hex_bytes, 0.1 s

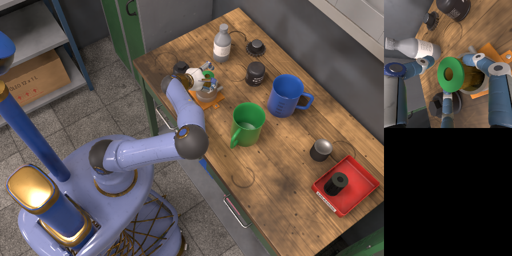R 60 1169 907, 54 58 61, -38 82 -44, 55, tips 0 -34 146, 32 17 147, -32 17 147. Base. Camera 2178, 0 87 49, 100 0 0

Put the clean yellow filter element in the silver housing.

800800800800800800C698007A97FF84083281A7B482581A800800800
